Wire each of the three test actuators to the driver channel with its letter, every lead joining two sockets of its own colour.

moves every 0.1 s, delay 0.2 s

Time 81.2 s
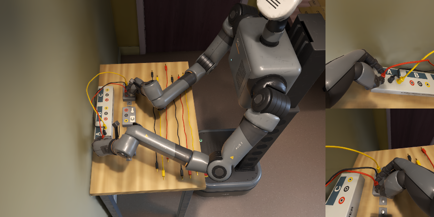C557 R457784454431573494512519597000t515536623i524557624m506544564r486543557e554763484 L435776384490571570592480534000t515463623i524444625m506455564r486457557e552748343

R496510498500518499500t505525489i498478489e482490485 L501514502500482499500
R496508498500516499500t506528487i498475487e485490484 L501513502500483499500
R497507501500503499500t506527488e498499496 L498511502499497499500
R498507504500491499500 L496510501499510499500
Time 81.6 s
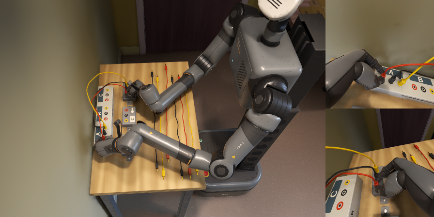C557 R457786453431572509532520593000t514537622i524557624m506544564r486543556e549760478 L436778385475571566583480552000t514463623i524444625m506455564r486457556e556753347

R498507504500491499500 L496509501500509499500
hold
L497509501
hold
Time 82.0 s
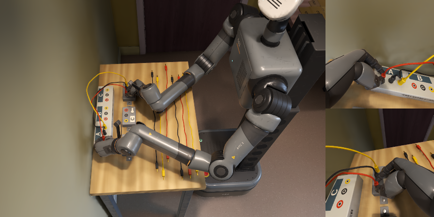C557 R457786453431572502523520595000t514537622i524556624m506544564r486543556e551762481 L436778385481571568587480544000t515464623i524444625m506455564r486457556e555751345

R497506502t508528487i498474486 L497509502499502499500t508469485
R498503501t508529487 L496510502499508499500t508468485i498529484
R500501501t508529486i498473485 L496511502499512499500i498530484
R500501500 L498511502500503499500i498529484
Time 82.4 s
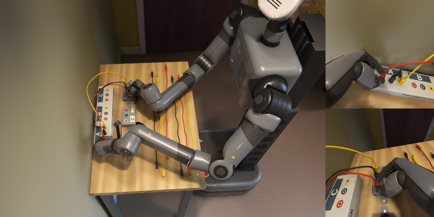C557 R457786453431572502523520595000t514537622i524556624m506544564r486543556e551762481 L435778384485571569590480540000t515464623i524445625m506455564r486457556e554750344

L501512502500490498500t505468485i497530482
L502512503499483498500
L502512503499483499500
R499501500 L501512501500496499500
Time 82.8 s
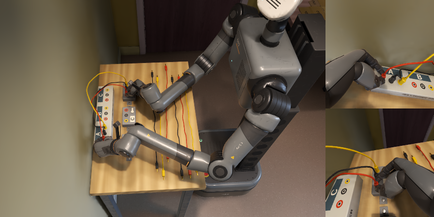C557 R457785453431572502524520595000t514537622i524556624m506544564r486543556e551762481 L435778385479571568586480547000t513465623i524446624m506455564r486457556e555751346

L498512501500510499500
L498511501499510499500
hold
L500511501
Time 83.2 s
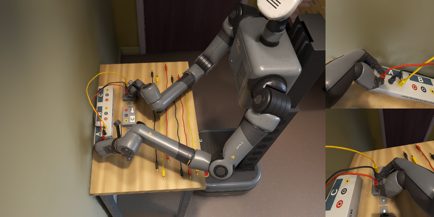C557 R457785453431572502524520595000t514537622i524557624m506544564r486543556e551762481 L435778385481570568587480545000t512465623i524447624m506455564r486457556e555751346

hold
Rt509527488i498474486 L500510501t508469487i498527485
R498501500t508524489i498477488 L500505501t507472489i498524487
R497500500t508522491i498479490 L500499501t507474490i498523488
R498498501t508519493i499482492 L500497501t507476491i498522489
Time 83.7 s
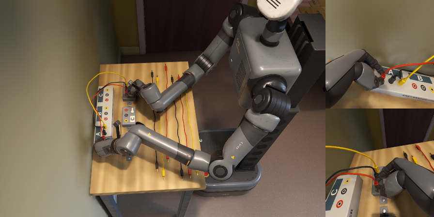C557 R457785453431573502524520595000t514537622i524557624m506544564r486543556e551762481 L435778385482571568587480544000t512465623i524447624m506455564r486457556e555751345

R499497501t508515495i499486494 L500496501t507477492i498521490
R499497501t508516494i499484493m500501500 L500496500t507478492i498520490
Rt508518493i499483492
Rt508519493i499482492 Lt508480493
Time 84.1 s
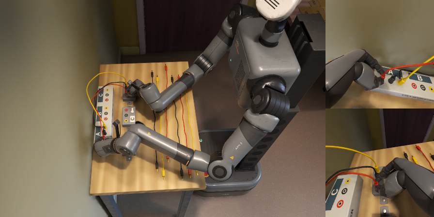C557 R457785453432573502524519595000t515537623i524557624m506544563r486543556e551762481 L435778385483571568587479544000t511464623i524446625m506455564r486457556e555751345

hold
Rt508518493
R498502500 L500501501
R498506500t506514496i499487495 L501505501t507485495i499515493
Rt502504499i500495499 L501505501t502495499i499505498
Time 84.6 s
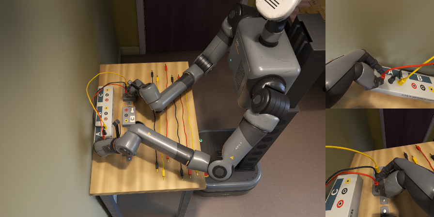C557 R457785453432573502524519595000t515537622i524557624m506545563r486543556e551762481 L435777385483571568587479544000t511464623i524446625m506455564r486457556e555751345

Rt499499500i500501500 Lt500501500i500499500
R497505500t499499500i500501500 Lt499502500
Rt500498500i500502500 Lt500502500i500499500
Rt500498500i500503500 Lt500502500i500498500
